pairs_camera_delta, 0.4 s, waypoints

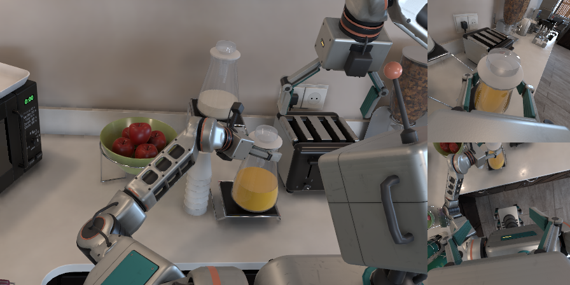R 197 -54 915, -15 67 72, 98 3 17, 144. L 140 16 1424, 64 13 75, 62 48 -62, 84. Camera 1943, 12 -83 -54

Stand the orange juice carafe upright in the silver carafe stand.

R: position x=+0 y=+2 z=-1 rotation rx=-0.3 ry=+0.1 rz=+0.1 | L: position x=-10 y=-19 z=+26 rotation rx=+1.2 ry=-4.6 rz=-3.1 grip=-24
